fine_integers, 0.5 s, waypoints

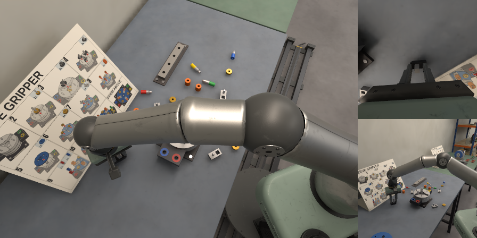R 361 596 31, 0 0 -100, -21 98 0, 28. Base. Camera 155 464 686, 37 -14 -92, -34 -94 1
36123,59565,3135,3254,-31236,-33,2827,0,0,0

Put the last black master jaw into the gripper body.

36137,59568,3194,3111,-31256,-50,27,8,-10,1
